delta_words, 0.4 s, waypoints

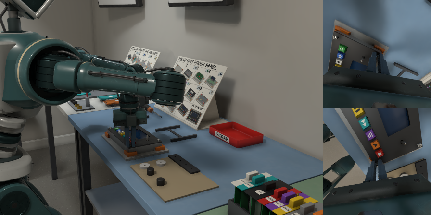R -111 455 1140, 0 100 0, 97 0 24, 8. L -110 454 1378, -1 100 -1, 74 1 67, 8. Base. Camera 507, 0 27 96, 100 0 0

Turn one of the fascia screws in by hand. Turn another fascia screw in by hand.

R cw 52 close 8 L right 0 cw 52 close 8 B500500500
